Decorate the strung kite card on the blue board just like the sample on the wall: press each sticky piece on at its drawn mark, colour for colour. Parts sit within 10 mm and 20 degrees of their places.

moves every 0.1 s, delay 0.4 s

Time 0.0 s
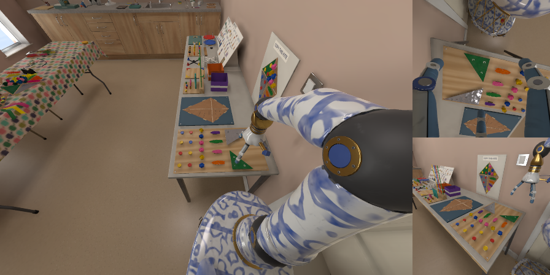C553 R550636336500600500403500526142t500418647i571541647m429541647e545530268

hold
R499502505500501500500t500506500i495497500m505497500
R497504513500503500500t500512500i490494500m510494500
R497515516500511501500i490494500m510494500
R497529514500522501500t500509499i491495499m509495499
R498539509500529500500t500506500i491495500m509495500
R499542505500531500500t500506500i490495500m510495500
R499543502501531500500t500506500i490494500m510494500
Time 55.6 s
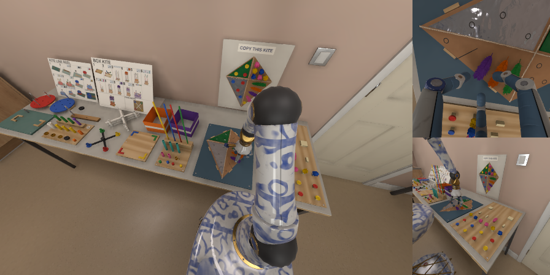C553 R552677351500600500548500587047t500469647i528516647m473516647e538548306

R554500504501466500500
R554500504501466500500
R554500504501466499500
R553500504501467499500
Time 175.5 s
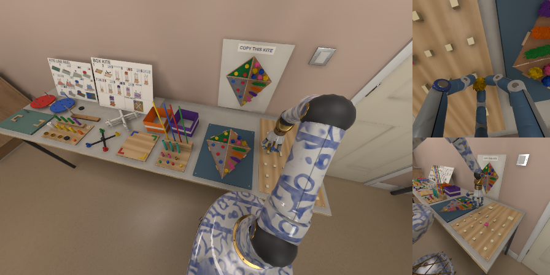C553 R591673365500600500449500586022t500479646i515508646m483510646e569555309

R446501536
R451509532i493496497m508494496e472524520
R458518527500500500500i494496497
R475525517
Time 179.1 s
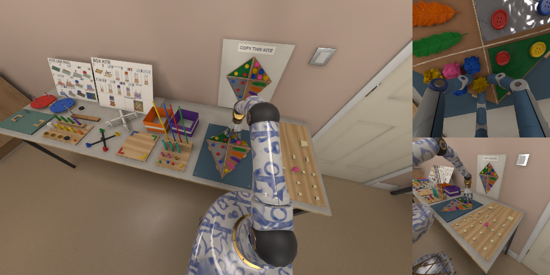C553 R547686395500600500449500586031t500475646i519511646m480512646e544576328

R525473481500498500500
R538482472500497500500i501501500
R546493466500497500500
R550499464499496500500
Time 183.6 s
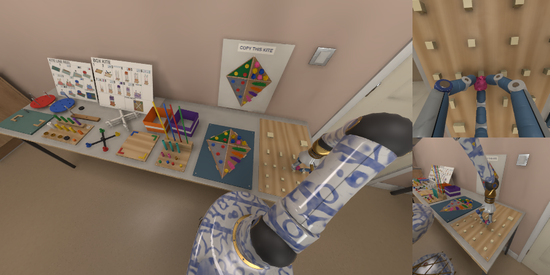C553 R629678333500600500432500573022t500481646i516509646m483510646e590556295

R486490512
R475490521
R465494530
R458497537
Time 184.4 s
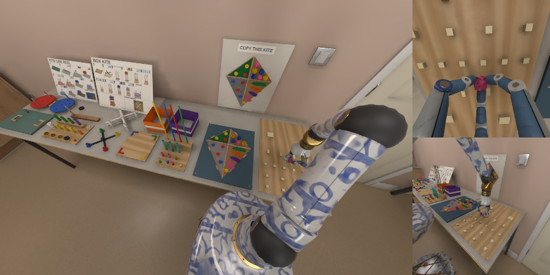C553 R617673344501600500432500573022t500481646i516509646m483510646e583553298

R452500541
R452500542
R453500541
R453500541
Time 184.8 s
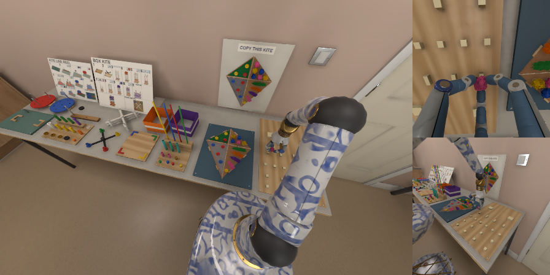C553 R597673362500600500432500573022t500481646i516509646m483510646e573555307

R453500542
R453500541
R454503540
R461513533
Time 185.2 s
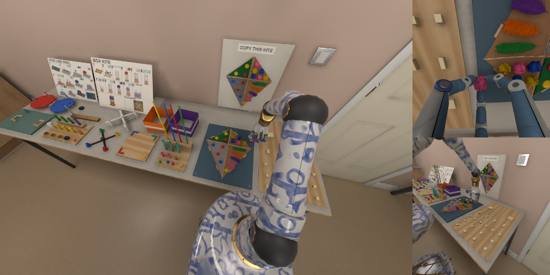C553 R576673381500600499432500573022t500481646i516509646m483510646e562560316

R470523526
R485526514
R496523504
R501517500
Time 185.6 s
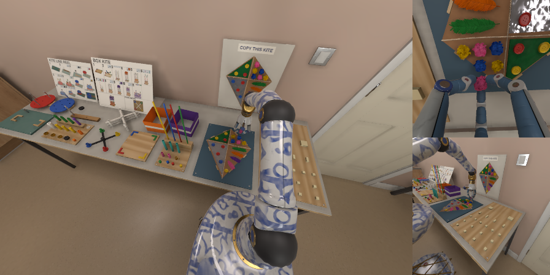C553 R556674398500600499432501573022t500481646i516509646m483510646e552571326

R501510500
hold
hold
R500500500
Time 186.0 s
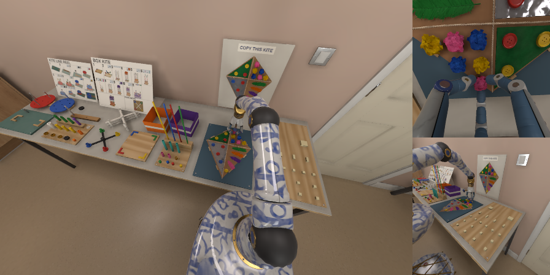C553 R550684403500600500432500573022t500481646i516509646m483510646e548583332

hold
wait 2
R500500500
hold
hold
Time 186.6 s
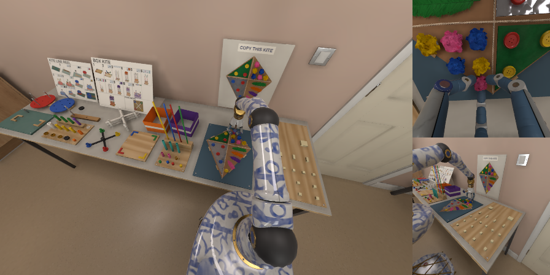C553 R550685404500600500432500573023t500480646i517509646m482510646e548584332

hold
Rt500505498i494496497m505496497
Rt500501499i498499499m502499499
Rt500499500i501500500m499500500
Rt500499500i501501500m499501500
Rt500498500i502501500m498501500
Rt500498500i502501500m498501500
Rt500497500i502501500m498501500
Rt500498500
R500498500i502501500
R500490500t500499500i502501500
R501480498t500496500i504503500m497502500
R504466495t500491500i508505500m492505500
R508457490t500486500i512507500m488507500
R518458476t500484500i514508500m486508500
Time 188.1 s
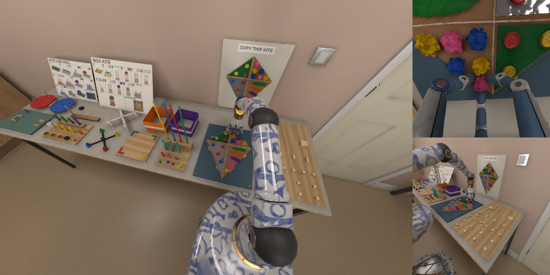C553 R550685404500600500432500573031t500476646i520511646m479512646e548584332

R528465463t500489500
R534472456
R536476454
R537477453i501501500
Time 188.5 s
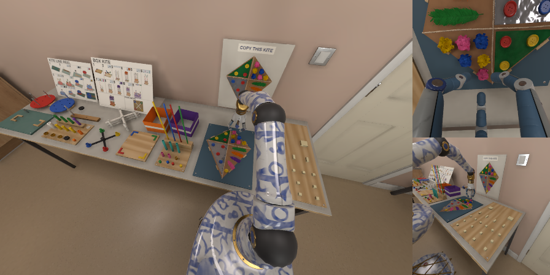C553 R552672401500600501432500573046t500468646i527515646m473515646e549574327

R536478454
R532480458
R527484466
R520489476
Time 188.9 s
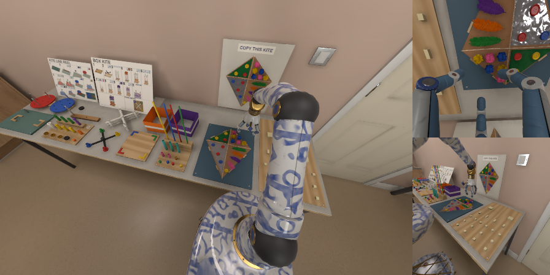C553 R565659384500600501432499573069t500457647i537521646m464521646e555555313

R513493484
R506496493
hold
hold
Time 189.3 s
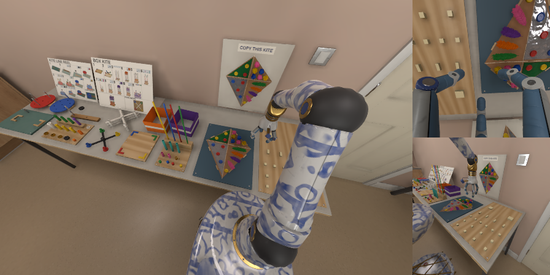C553 R579650366500600501432499573069t500457647i537521646m463521646e560544299

hold
hold
hold
hold
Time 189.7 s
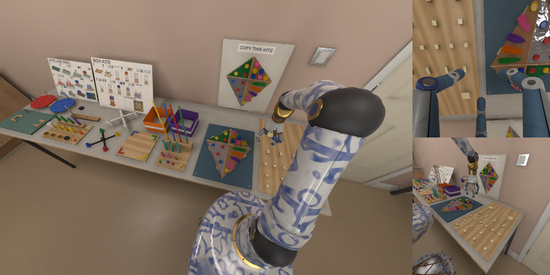C553 R582648362500600500432500573069t500457647i537521646m463521646e561542296

hold
hold
hold
hold
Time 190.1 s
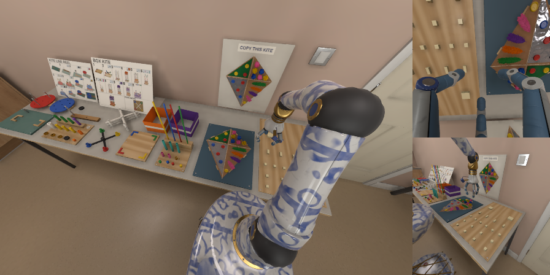C553 R582649362500600500432500573069t500457647i537521646m463521646e561542296

hold
hold
hold
hold
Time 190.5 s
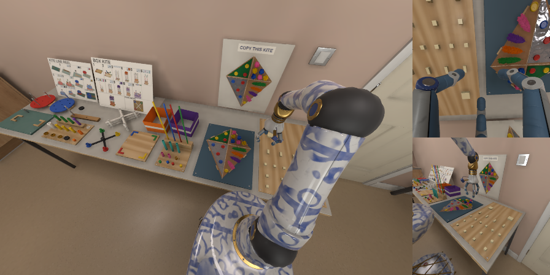C553 R582649362500600500432500573069t500457647i537521646m463521646e561542296

done
